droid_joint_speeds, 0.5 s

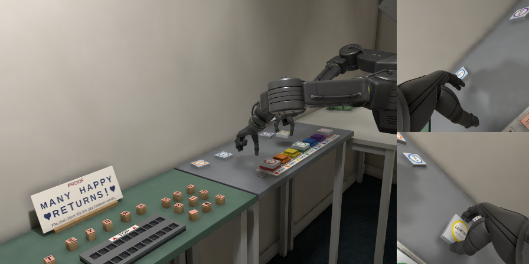R joints 100 25 -118 107 50 -63 98, 531 -46 64, 0 -1 -100, 100 2 0, 49, tips 12 9 105, 20 70 105, 5 71 105, -8 35 47, -18 35 43. L joints 98 58 -117 112 50 -50 69, 535 231 62, -1 -1 -100, -100 9 1, 65, tips 12 0 105, 20 -78 106, 5 -78 105, -8 -34 55, -18 -33 48. Torso joints 712. Base. Camera -230 1364 555, 64 -71 -29, -75 -66 -5

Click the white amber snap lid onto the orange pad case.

[0.03, -0.53, 0.04, 0.07, 0.11, -0.31, 0.48, 0.58, 0.000, 0.000, 0.000, 0.000, 0.000, 0.000, 0.000, 0.000, 0.000, 0.000, 0.000, 0.000, 0.000, 0.000, 0.000, -0.12, -0.29, 0.04, -1.14, 1.14, 0.39, -1.42, 0.19, 0.000, 0.000, 0.000, 0.000, 0.000, 0.000, 0.000, 0.000, 0.000, 0.000, 0.000, 0.000, -0.001, 0.000, 0.002, -0.001, 0.000, 0.000, 0.000]
